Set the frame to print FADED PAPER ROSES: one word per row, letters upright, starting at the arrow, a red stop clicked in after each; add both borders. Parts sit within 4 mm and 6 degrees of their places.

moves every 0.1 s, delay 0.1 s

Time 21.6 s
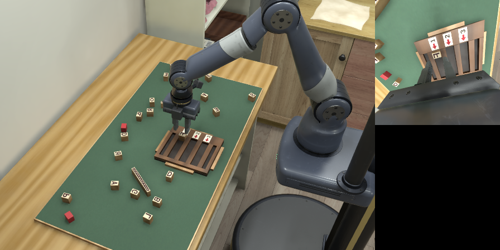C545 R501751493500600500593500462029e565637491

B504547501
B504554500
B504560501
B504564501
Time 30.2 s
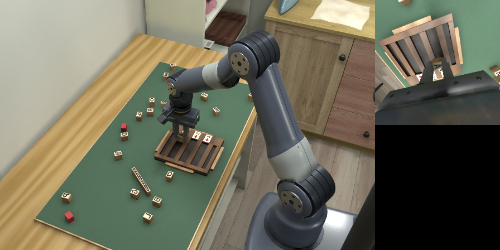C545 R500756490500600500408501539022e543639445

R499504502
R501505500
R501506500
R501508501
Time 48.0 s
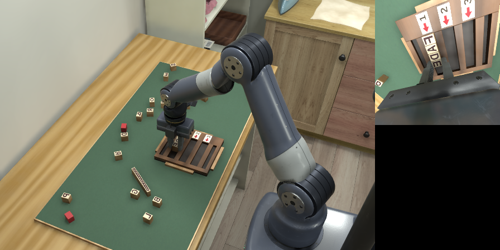C545 R496760483500600500592500462027e539641444

hold
R501498500
R500492500
R499485500
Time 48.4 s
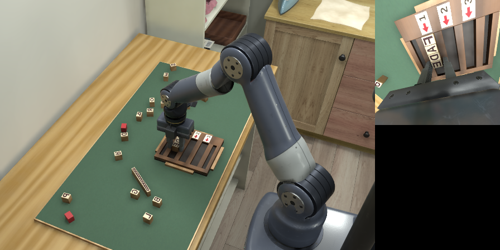C545 R496761483500600500592500462029e539641444

R494479501500498500500
R486477504500495500505
R472483509500490500500
R458492514500485500500
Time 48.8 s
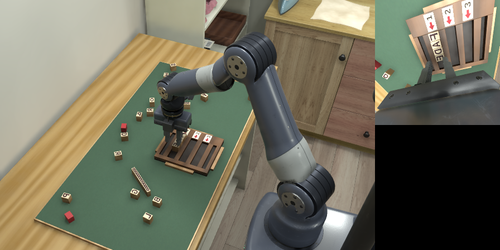C545 R493753484500600500594500465030e541639442

R447498518500481500500
R442500519500479500500
R443504518500479500500
R447507517500480501500
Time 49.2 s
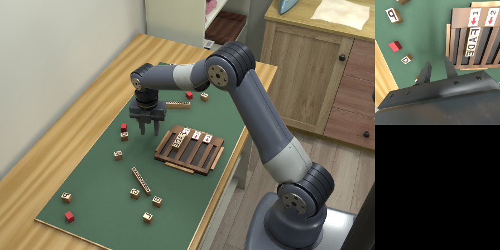C545 R471751491501600500600499491034e529649447

R460508513501485501500
R472508509501490501500
R486506505500495501500
R496505502
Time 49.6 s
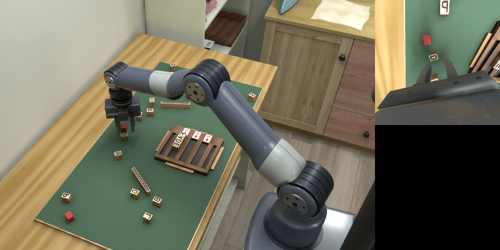C545 R452754496501600500599499515034e517665451

hold
hold
hold
R501504499501502500500
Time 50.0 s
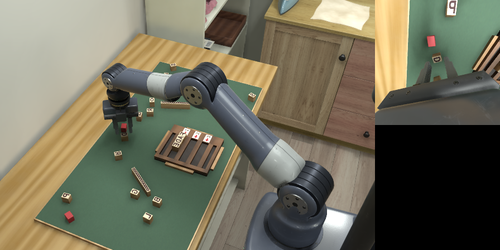C545 R451756497500600500599500516034e516667452

R500510498501503500500
R500513498500502500500
R501513499
R501508500
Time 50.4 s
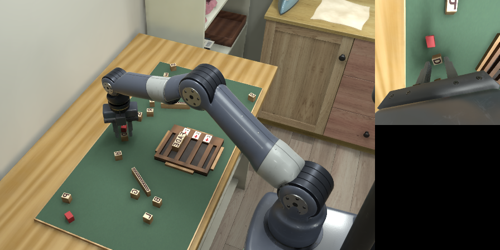C545 R451760496500600500599500513034e515668452

hold
hold
R501499499500500500475
hold
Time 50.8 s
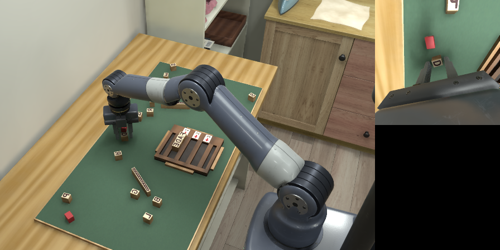C545 R451762497500600500599500513033e515669452

hold
R501499500
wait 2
R501495500
R501489499
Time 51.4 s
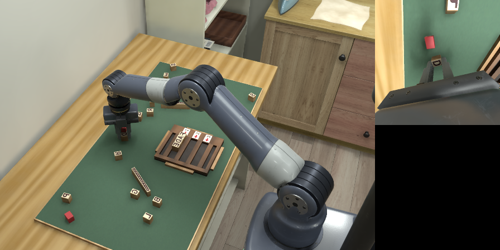C545 R451762497500600500599500513022e515669452

R502482499500501501500
R505478498500502501500
R514476494500505500500
R525478489500508500500
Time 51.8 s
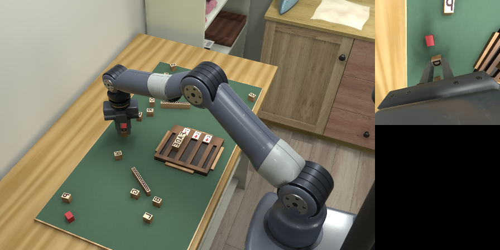C545 R452755496500600500599500512022e517665451

R536484484500512500500
R545490480500516500500
R550495477500517499500
R551498477499517500500
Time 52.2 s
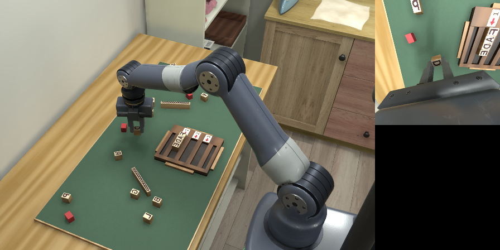C545 R466748490499600501600501494022e527650446

R549502478499517500500
R545504480500516499500
R535507483500512499500
R524509489500508500500
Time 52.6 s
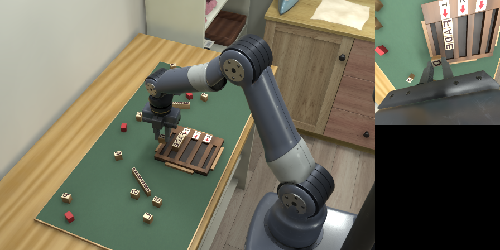C545 R487749481500600500595500469022e540638439

R512510495500504500500
R505510498
R501508499
R500505500
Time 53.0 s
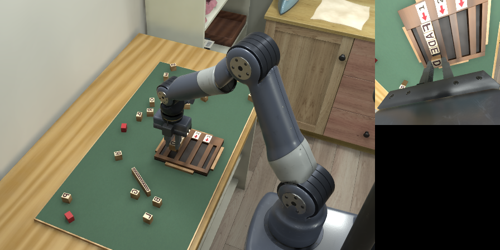C545 R494753478500600500592500462022e542637438

R500502500
R500500500500501500500
hold
hold
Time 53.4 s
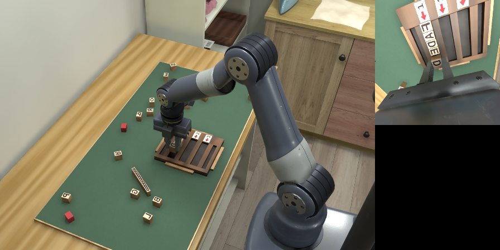C545 R494755478500600500592500461022e541637439

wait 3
R502503501500499500500
R502506502
R502507502
R501507501
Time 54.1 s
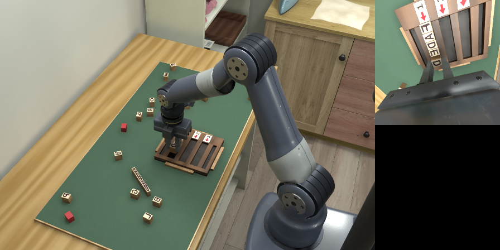C545 R494756478500600500592500462022e540638440

R501508501
R501508501
R501505500
hold
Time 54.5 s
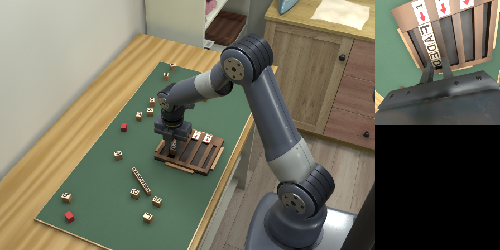C545 R494760479500600500592500462022e539640441

hold
R501501500500500500510
R501501500500500500507
hold
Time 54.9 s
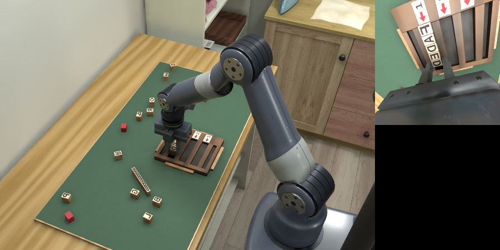C545 R494760479500600500592500462030e539640442

hold
R501496499
R501489499
R498483497
R492478494500501500500
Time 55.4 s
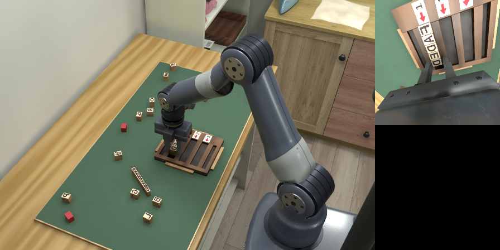C545 R494758479500600500592500462029e540639441

R483480486500503500505
R473488477500505500500
R463495469499507500500
R457498464499509500500
